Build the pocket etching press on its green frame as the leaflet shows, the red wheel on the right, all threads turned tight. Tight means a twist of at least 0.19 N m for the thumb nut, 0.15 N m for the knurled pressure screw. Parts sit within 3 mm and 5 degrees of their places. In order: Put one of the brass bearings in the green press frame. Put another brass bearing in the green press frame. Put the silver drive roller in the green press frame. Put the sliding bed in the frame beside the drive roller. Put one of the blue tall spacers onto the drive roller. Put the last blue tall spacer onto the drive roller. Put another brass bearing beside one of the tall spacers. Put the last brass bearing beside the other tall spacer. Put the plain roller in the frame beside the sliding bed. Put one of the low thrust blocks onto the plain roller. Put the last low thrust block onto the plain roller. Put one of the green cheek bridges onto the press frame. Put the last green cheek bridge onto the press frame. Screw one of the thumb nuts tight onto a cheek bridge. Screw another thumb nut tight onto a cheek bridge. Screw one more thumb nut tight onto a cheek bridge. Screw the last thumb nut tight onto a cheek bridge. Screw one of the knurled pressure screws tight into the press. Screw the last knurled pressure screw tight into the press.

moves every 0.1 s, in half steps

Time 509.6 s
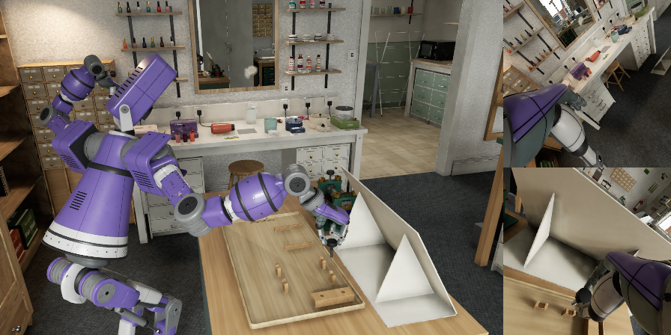C522 R554649472501600500600499497014t515526624i515565625m507545563r490542556e460628474 L340596684500600500482500402096t515512623i521394624m504394625r487393622e285601645

R477478609502456502500
R479476608502456502500
R479476608502456500500
R479478610500456500500
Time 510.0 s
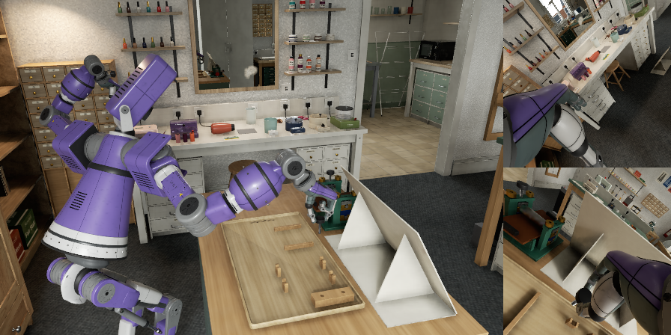C522 R548644499501600500595499533014t515526624i515565625m507545563r490542556e461628475 L340596684500600500482500402096t515512623i521394624m504394625r487393622e285601645

R479480608500458502500
R479480608502458502500e533496520
R477480609502458502500e535498523
R479480606500458500500e538490525
